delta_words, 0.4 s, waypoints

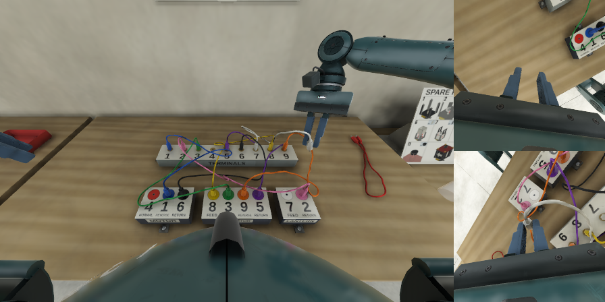R 219 264 291, -12 85 -51, -78 24 59, 14. L -420 223 216, 22 94 25, 74 0 -67, 30. Base. Head 0 46. Camera 432, 0 72 70, 100 0 0

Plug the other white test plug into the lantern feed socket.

R left 39 down 49 near 58 tipnear 5 ccw 4 tipleft 18 close 14 L right 0 tipaway 0 B500500500 E501500
